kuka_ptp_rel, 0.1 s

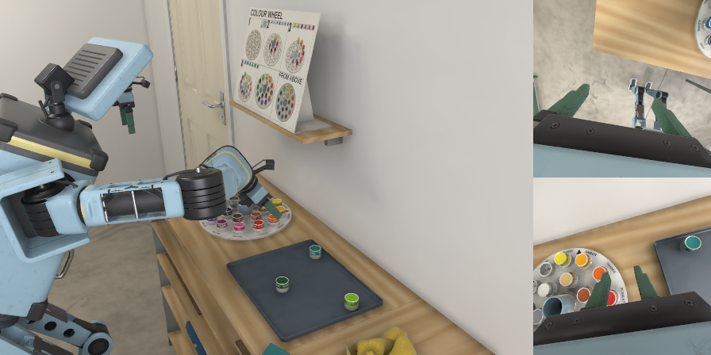R joints 129 35 -105 100 -121 67 76, 644 -166 86, 60 -2 -80, -3 -100 0, 42. L joints 155 74 -89 124 -61 112 -124, 348 347 265, 0 0 -100, 0 -100 0, 110. Torso joints 364. Base. Camera 100 -1290 717, 39 83 -39, 90 -44 -4

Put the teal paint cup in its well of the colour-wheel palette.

R: PTP_REL {A1 0.26, A2 2.37, A3 -0.38, A4 -0.96, A5 0.84, A6 -1.70, A7 -3.01}
L: PTP_REL {A1 0.10, A2 -0.01, A3 0.08, A4 -0.04, A5 0.09, A6 0.10, A7 0.02}
